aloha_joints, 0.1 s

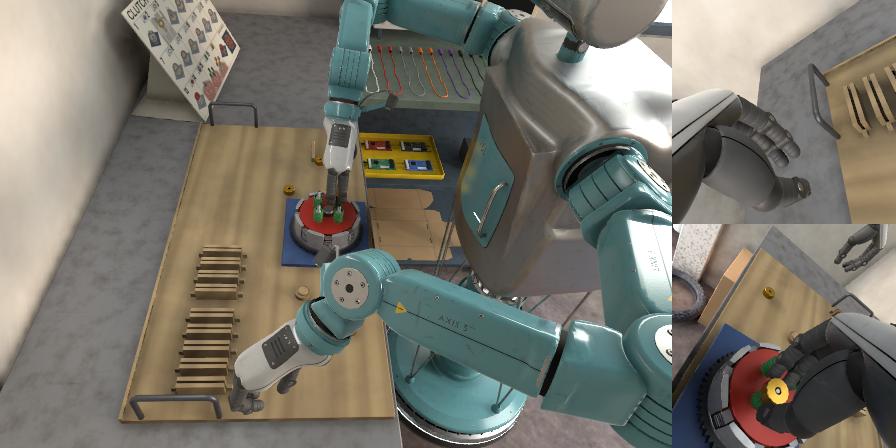R joints 107 26 -99 110 90 -48 8, 429 21 961, -2 -3 -100, 23 97 -3, 24, tips 16 27 125, 24 67 125, 6 66 125. L joints 128 71 -123 108 62 -65 69, 537 419 970, 0 0 -100, -91 -42 0, 21, tips 15 -29 125, 23 -64 126, 7 -65 126. Torso joints 262. Base. Camera 508 676 1552, -9 -69 -72, -100 4 8
[2.231, 1.243, -2.150, 1.891, 1.078, -1.133, 1.205, 0.22, 0.015, -0.029, 0.125, 0.023, -0.064, 0.126, 0.007, -0.065, 0.126, 1.863, 0.462, -1.719, 1.920, 1.576, -0.836, 0.140, 0.25, 0.016, 0.027, 0.125, 0.024, 0.067, 0.125, 0.006, 0.066, 0.125, 0.262, 0.000, 0.000, 0.000]

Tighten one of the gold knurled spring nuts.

[2.233, 1.244, -2.149, 1.890, 1.080, -1.133, 1.203, 0.22, 0.015, -0.029, 0.125, 0.023, -0.064, 0.126, 0.007, -0.064, 0.126, 1.720, 0.414, -1.556, 1.728, 1.864, -1.030, -0.499, 0.16, 0.015, 0.033, 0.124, 0.024, 0.063, 0.125, 0.006, 0.062, 0.125, 0.261, 0.000, 0.000, 0.000]
